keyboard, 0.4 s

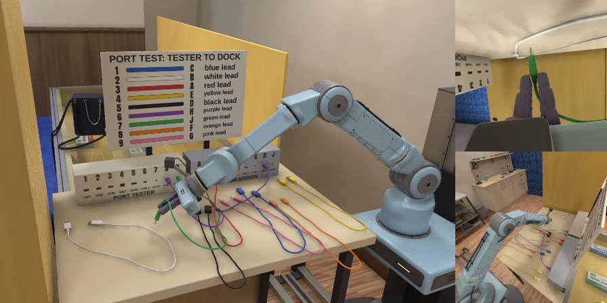R -145 530 905, -80 56 -20, 32 11 -94, 9. Base. Camera 599, 2 38 93, 100 -5 0

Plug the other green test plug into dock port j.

> r17 x9
